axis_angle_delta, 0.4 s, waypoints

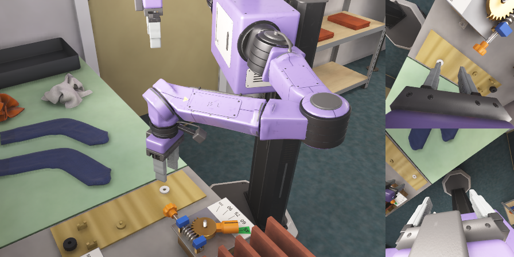R 352 70 364, 0 0 -100, 0 -100 0, 94. L 361 375 126, 0 0 -100, 64 77 0, 43. Base. Camera 419 1063 749, -15 -80 -58, -98 18 0

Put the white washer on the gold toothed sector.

right position: 0.0 0.0 0.0
left position: 0.6 -4.7 -5.5; rotation: -0.03 0.02 1.00 18.7
base: 0.0 0.0 0.0
